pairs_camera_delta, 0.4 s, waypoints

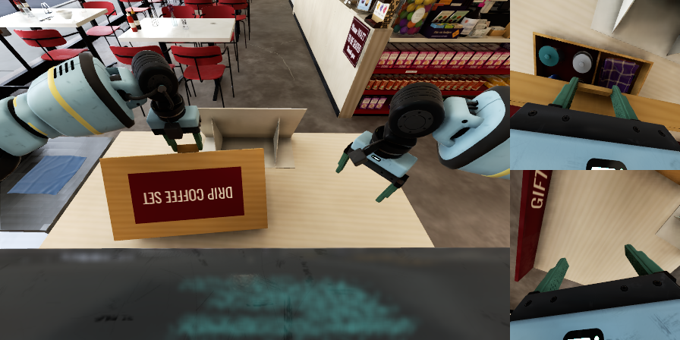R 267 30 474, 0 62 78, -63 -61 48, 104. L -194 -69 535, -1 54 84, 100 -7 5, 60. Base. Head 0 52. Camera 625, 0 -62 -78

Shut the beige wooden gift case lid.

R: position x=-1 y=+0 z=+0 | L: position x=-4 y=-2 z=+33 rotation rx=+0.5 ry=-0.1 rz=-0.2 grip=-6 | base forward=+0 left=+0 turn_left=+0.0 | head pan=-0.1 tilt=+0.0
